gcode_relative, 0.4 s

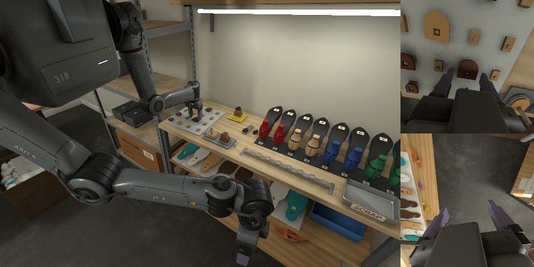R 584 -90 115, 0 0 -100, 0 -100 0, 94. L 127 622 44, 0 0 -100, 97 -23 0, 63. Base. Camera 577 -374 699, -32 75 -59, 93 36 -4

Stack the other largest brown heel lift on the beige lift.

T2 G91 G1 X0.0 Y-0.5 Z-13.4
